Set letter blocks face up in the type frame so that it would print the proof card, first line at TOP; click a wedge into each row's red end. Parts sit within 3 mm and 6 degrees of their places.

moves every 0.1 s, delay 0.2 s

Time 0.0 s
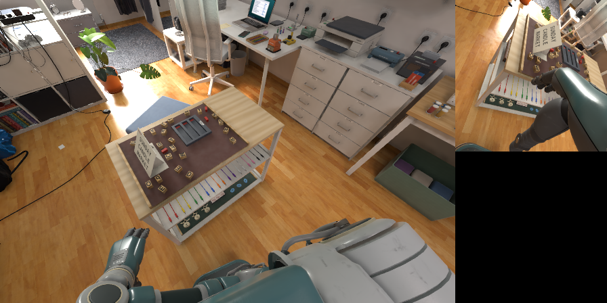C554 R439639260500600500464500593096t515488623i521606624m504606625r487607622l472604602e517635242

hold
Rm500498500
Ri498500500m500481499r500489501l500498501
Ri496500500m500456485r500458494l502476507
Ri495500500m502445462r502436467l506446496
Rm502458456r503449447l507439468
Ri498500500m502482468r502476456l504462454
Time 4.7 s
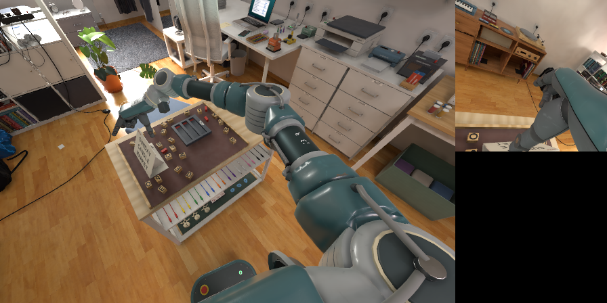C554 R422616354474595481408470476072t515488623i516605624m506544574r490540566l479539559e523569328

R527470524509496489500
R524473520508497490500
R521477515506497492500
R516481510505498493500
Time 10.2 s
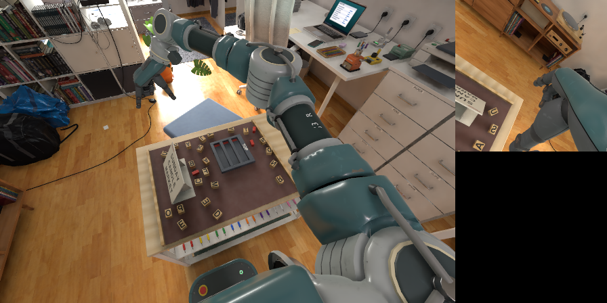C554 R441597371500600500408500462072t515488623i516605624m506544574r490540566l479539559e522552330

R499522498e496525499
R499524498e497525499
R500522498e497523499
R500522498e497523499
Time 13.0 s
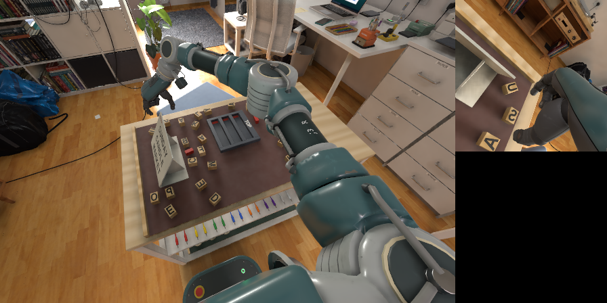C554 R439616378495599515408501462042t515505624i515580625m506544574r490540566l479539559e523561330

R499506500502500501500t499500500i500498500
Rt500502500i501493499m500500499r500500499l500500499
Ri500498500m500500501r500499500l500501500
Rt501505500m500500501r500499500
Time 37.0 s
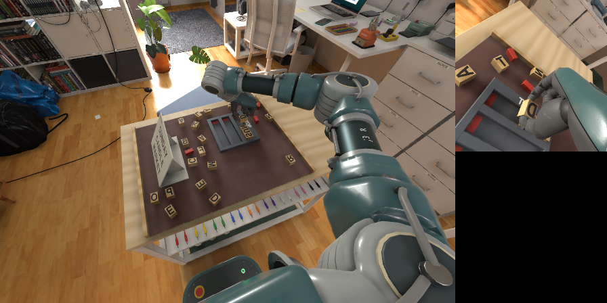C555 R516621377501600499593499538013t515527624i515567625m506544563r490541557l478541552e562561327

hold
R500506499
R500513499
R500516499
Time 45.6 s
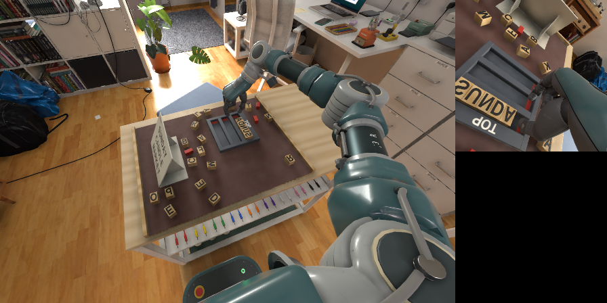C554 R505621384500600504407501464021t515522624i515572625m506544568r490541559l478540554e566564325

R456506519508499503500
R472504511505499502500m500500501r500500502l500500502
R488502505503500501500
R496500500
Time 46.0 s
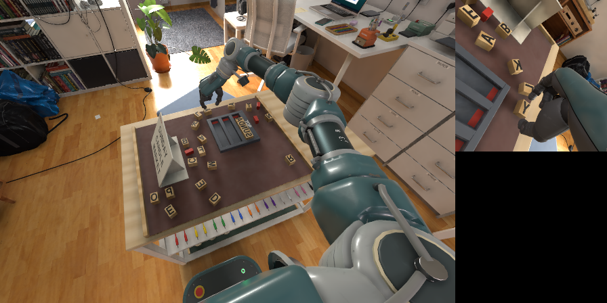C555 R482622396494598516408501461022t515521624i515573625m506544573r490541564l478539558e543566330

hold
hold
hold
hold
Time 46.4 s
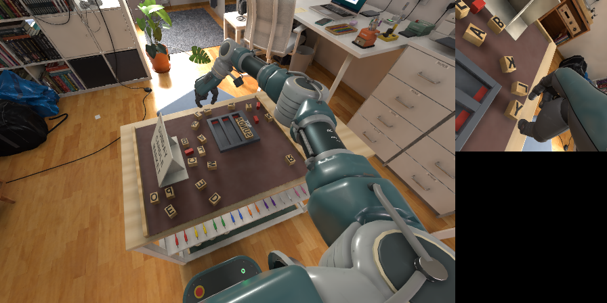C555 R480622397494598518408501461022t515521624i515573625m506543574r490540566l478540559e542566330

R500508498
R500516498500499501500
R500519498
R500514498t501502500i500498500
R500508498t501504500i500496500
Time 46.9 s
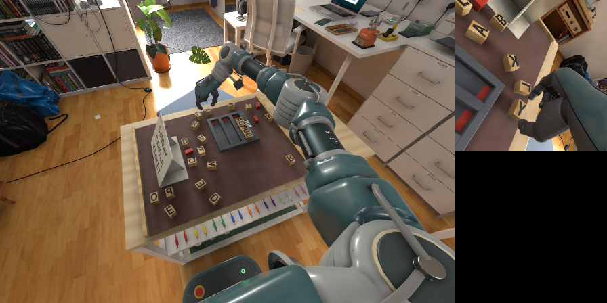C554 R480625397493598518408501461022t515521624i515573625m506543574r490540566l478540559e541568330

R499503498t500504500
R499501498t500504500i500496500
R500499498t500503500i500496500
R500495498t500503500i500496500e499494501
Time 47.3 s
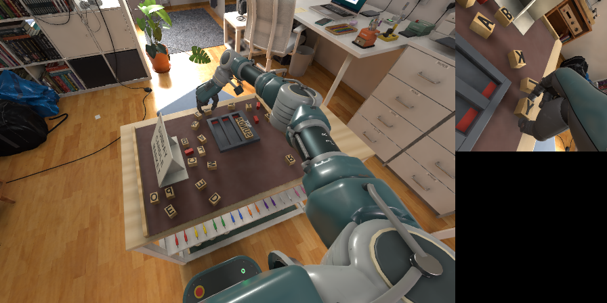C555 R480630397492598518408500460017t515524624i515570625m506543574r490540566l478540559e539570329

R500491498t500502500i500498500
R500483499t501507498i501493498m500500498r500500498l501500499
R500479498500501500500t501512497i502488497m500500497r500500497l501500497
R502483498501507500500t501513496i502487496m500500497
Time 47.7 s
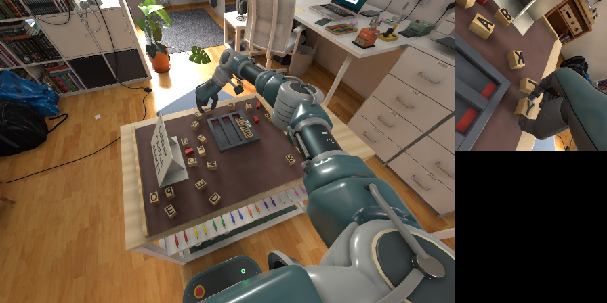C555 R480628397492598518408500460015t515525624i515568626m506543574r490540566l478540559e540568329

R504491496501514500500t501514497i502487497m500500497r500500497
R509495495500526500500i501487496m500500497r500500497l500500498
R511494494500535500500m500500497l500500498
R512494493500539500500m500500497r500500497l500501498e543486491
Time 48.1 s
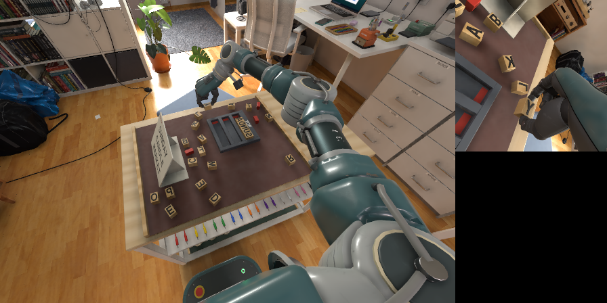C555 R481623397495598520405501469013t515527624i516567625m507543570r490540563l479540556e548566329

R511494493500539501500e531481494
R510495494500538501500m500500497r500501497l500501498
R510496494500537501500e515489496
R510497494500537500500e509498497
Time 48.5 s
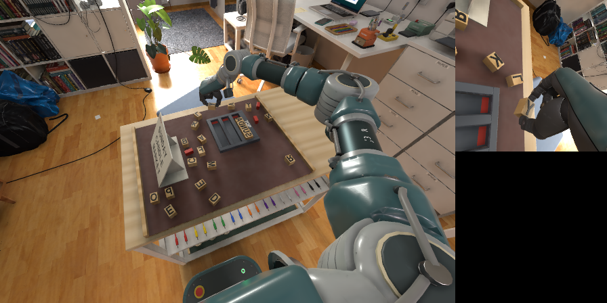C554 R486621395506598520402502521013t515527624i515566625m507544567r491540559l479540554e564561326

R511497495500539500500m500501498r499501498l500501498
R512497496500541500500
R512498496500541500500
R512498496500542500500
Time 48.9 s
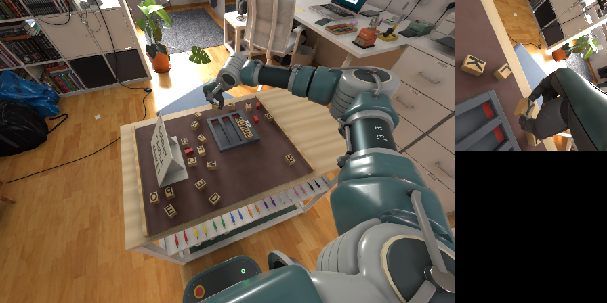C554 R491619393515598515426501567013t515527624i515566625m507544564r490541557l478541552e569557325

R513499496500542500500e483501506
R514500495500542500500e480499507
R514500495500542499500
R514501495500543499500
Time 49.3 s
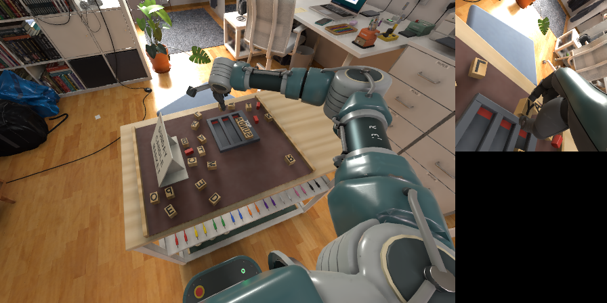C554 R497619391520598504475501597014t515527624i515566625m507545563r490542556l478542551e565558326

R514501495500543499500e474503506
R515502495499542500500e474499506
R515502495499542500500
R515502495500542500500
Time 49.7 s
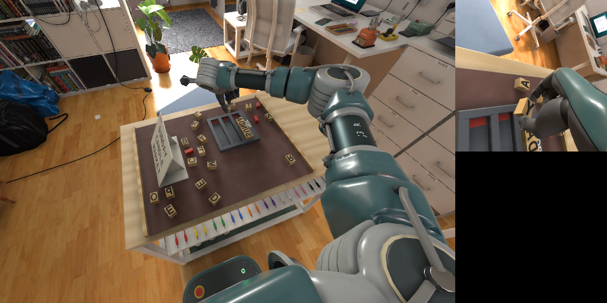C554 R503619389520598493534500594014t515527624i515566625m507545563r490542556l478542551e557558329

R515502495500542499500
R513502495499537499500
R509502496499526500500
R505501497500515500500
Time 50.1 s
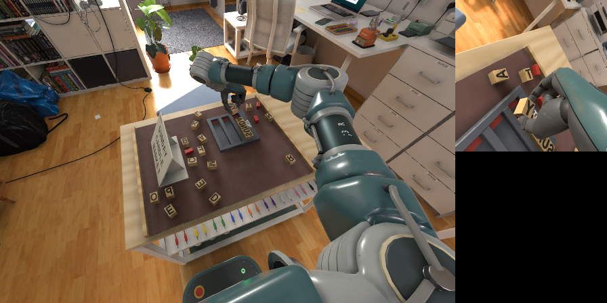C554 R509620387513598483581500558014t515527624i515566625m507545563r490542556l478542551e548560330

Rt500514497r500501500
R500499498
hold
hold
